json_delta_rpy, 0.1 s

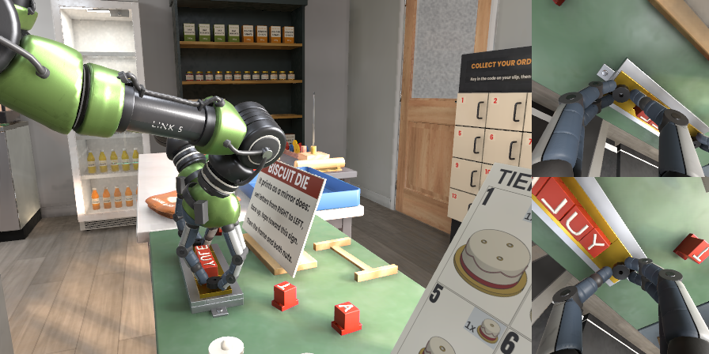R 330 -23 45, 0 0 -100, 93 -36 0, 19, tips 0 -20 145, 12 15 147, -12 18 146. L 298 152 44, -1 1 -100, 68 -73 -2, 19, tips 0 21 146, 12 -14 147, -12 -16 147. Base. Camera 344 -605 328, 12 97 -21, 99 -13 -2

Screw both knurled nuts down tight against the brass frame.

{"right": {"position": {"x": 0.1, "y": 0.5, "z": 0.4}, "rotation": {"roll": -0.1, "pitch": 0.0, "yaw": -11.0}, "grip": 0.01, "thumb": {"thumb_x": 0.0, "thumb_y": 4.4, "thumb_z": -1.7}, "index": {"index_x": 0.0, "index_y": -2.8, "index_z": -1.0}, "middle": {"middle_x": 0.0, "middle_y": -3.2, "middle_z": -0.9}}, "left": {"rotation": {"roll": 0.2, "pitch": -0.1, "yaw": -11.2}, "grip": 0.02, "thumb": {"thumb_x": 0.0, "thumb_y": -3.5, "thumb_z": -1.4}, "index": {"index_x": 0.0, "index_y": -0.4, "index_z": -1.6}, "middle": {"middle_x": 0.0, "middle_y": 4.2, "middle_z": -1.5}}}
